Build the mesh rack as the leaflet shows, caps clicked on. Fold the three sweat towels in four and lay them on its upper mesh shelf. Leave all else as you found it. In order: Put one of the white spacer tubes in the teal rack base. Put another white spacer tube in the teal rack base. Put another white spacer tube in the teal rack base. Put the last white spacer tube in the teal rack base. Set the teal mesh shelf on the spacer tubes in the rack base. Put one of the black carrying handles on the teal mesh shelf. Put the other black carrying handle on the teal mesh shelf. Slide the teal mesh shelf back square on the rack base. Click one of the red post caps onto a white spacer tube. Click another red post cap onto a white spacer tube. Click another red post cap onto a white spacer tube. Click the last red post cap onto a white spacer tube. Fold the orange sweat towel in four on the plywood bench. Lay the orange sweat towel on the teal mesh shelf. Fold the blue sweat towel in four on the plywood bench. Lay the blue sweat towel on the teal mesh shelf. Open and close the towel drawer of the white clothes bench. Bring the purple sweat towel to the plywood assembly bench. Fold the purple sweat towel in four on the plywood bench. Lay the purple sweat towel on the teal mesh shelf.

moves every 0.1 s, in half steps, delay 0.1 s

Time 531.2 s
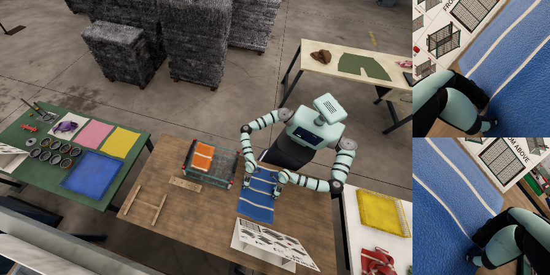C557 R584825349500600500470500405014t512524605i518550606m503552605e586772445 L635825332500600500530500595020t512479605i518446606m503446605e710759330

Rt500505500i500494500m500495500 L504502502t500495500i500507500m500505500
R501502503t500504500i500495499m500495500 Lt500494500i500508499m500506500
Rt500505500i500494499m500495500 L502504501t500494500i500509499m500506500
Rt500507500m500495500 Lt500494500i500508498m500506500
Rt500502499i500498499m500494499 Lt500493499i500507498m500506499
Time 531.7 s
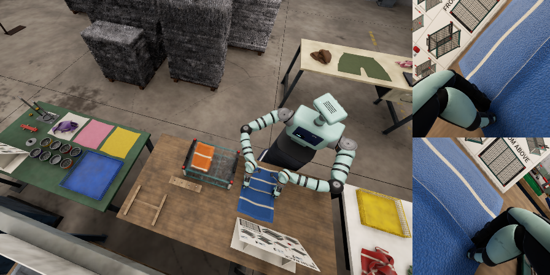C557 R584825349500600500470500405004t513528605i518544606m503546606e586772445 L635825332500600500530500595007t512474605i518455606m504454606e710759330

Rm500495499 L502502501t500496499m500506499
Rt501513496i499492497m501496498 Lt501491498i500505499m500502499
Rt502521493i498487495m501495497 L502504501t501483495i499510496m500504497
Rt503527490i498484493m501493496 Lt502476491i498514493m501506496
Lt502475490i497515493m501507496
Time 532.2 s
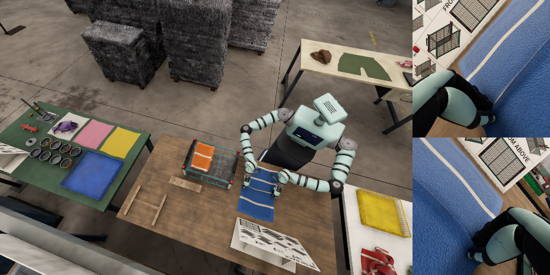C557 R584825349500600500470500405002t513529605i519543606m503543606e586772445 L635825332500600500530500595002t513473605i519459605m503458606e710759330

hold
Rt503525490 Lm500508496
Ri500484493
hold
hold
hold
L503504499
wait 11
R500494500 L503496499
R500482500 L504484500
